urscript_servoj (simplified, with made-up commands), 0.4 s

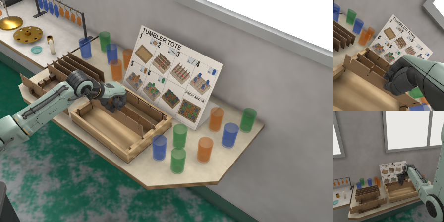R joints 55 -1 106 3 -64 -8, 390 -400 120, 2 -8 -100, 66 -74 7, 0, tips 19 48 148, 31 64 150, 8 66 149, -13 52 67. Torso joints 802. Base. Camera -646 -470 1160, 69 -9 -72, -10 -99 3
servoj([0.9653, -0.0191, 1.8520, 0.0554, -1.1202, -0.1403])
rq_move(255)
set_thumb([0.019, 0.048, 0.148])
set_index([0.031, 0.064, 0.150])
set_middle([0.008, 0.066, 0.149])
set_ring([-0.013, 0.052, 0.067])
set_torso([0.802])
set_base([0.000, 0.000, 0.0000])

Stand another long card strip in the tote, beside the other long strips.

servoj([0.9719, -0.0276, 1.8203, 0.0755, -1.0700, -0.1469])
set_thumb([0.021, 0.058, 0.145])
set_index([0.030, 0.058, 0.147])
set_middle([0.007, 0.060, 0.147])
set_base([0.000, 0.000, -0.0001])
